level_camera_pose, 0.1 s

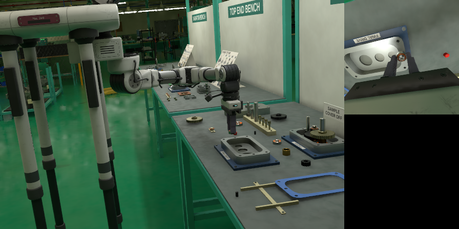R 202 410 1374, 0 100 0, -15 0 99, 27. Base. Camera 1309, -2 23 97, 100 9 0
R551603593500600500485500599027 B500500500

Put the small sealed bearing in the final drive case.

R555604586500600500485500599000
